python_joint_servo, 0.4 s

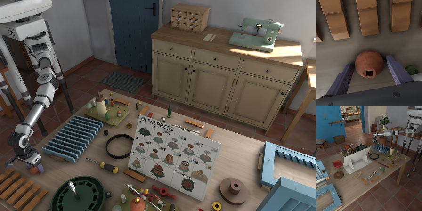R joints 29 84 103 42 84 77 12, 677 -527 14, -1 0 -100, -99 -11 1, 69. Torso joints 684. Base. Camera 1515 -783 972, -34 69 -64, 89 46 2
arm.servo_j([0.512, 1.461, 1.797, 0.733, 1.464, 1.340, 0.212])
arm.gripper.move(0.069)
torso.move(0.684)
base.move(0.000, 0.000, 0.000)

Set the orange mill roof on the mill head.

arm.servo_j([0.513, 1.461, 1.796, 0.731, 1.464, 1.340, 0.213])
arm.gripper.move(0.050)
